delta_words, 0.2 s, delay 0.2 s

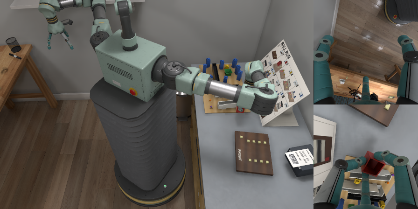R 397 1068 851, -4 99 -15, -97 0 26, 28, tips 0 -7 145, 26 14 145, -26 14 146. L -641 890 1268, 0 100 0, 81 0 -58, 142, tips 0 82 147, 71 -41 147, -71 -41 147. Base. Camera 1170, -5 77 64, 100 7 0

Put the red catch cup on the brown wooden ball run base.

R left 7 down 13 near 116 tipaway 1 ccw 3 tipleft 1 close 15t500508495i485493494m516492494 L right 0
